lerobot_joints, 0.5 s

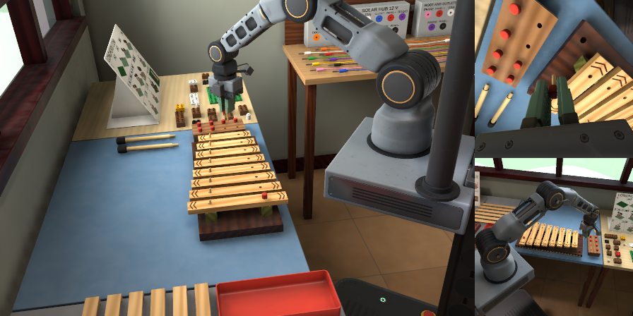R joints 10 55 72 0 52 86, 619 -95 139, 1 -1 -100, -100 10 -1, 12. Torso joints 573. Base. Camera -151 1102 805, 45 -73 -52, -86 -50 -5
{"j1.pos": 9.6, "j2.pos": 55.4, "j3.pos": 72.5, "j4.pos": -0.4, "j5.pos": 51.7, "j6.pos": 86.3, "grip.pos": 13, "t1.pos": 572.9, "forward.pos": 0.0, "left.pos": 0.0, "turn_left.pos": 0.0}

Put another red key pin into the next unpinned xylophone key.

{"j1.pos": 0.5, "j2.pos": 40.9, "j3.pos": 100.8, "j4.pos": -0.4, "j5.pos": 38.3, "j6.pos": 95.5, "grip.pos": 0, "t1.pos": 572.9, "forward.pos": -0.1, "left.pos": 0.0, "turn_left.pos": 0.0}
